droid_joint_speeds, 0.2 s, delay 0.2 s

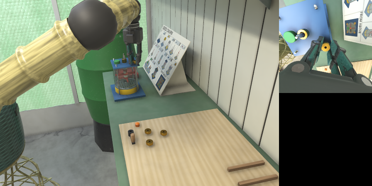R joints 119 18 73 89 -62 -84 12, 742 80 193, 0 1 -100, 81 -59 0, 22. Torso joints 526. Base. Camera 446 -900 555, 26 84 -47, 94 -33 -6

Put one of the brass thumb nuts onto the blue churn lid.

[0.21, -0.07, -0.30, 0.00, 0.26, 0.21, 1.88, 0.89, 0.003, 0.000, 0.000, 0.00]
